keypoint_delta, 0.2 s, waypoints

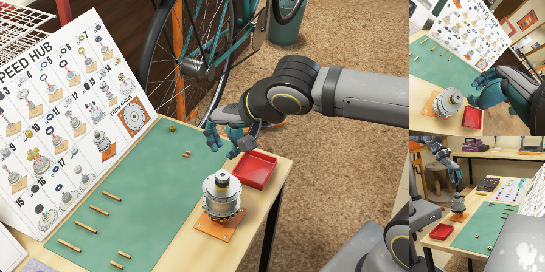R 39 532 541, 0 100 0, -69 0 72, 19, tips 13 27 102, 19 58 105, 5 60 104. Camera 722, 0 68 74, 100 -1 0

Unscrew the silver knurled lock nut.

R498502497510500488490500509t499489502i500506500m500503502
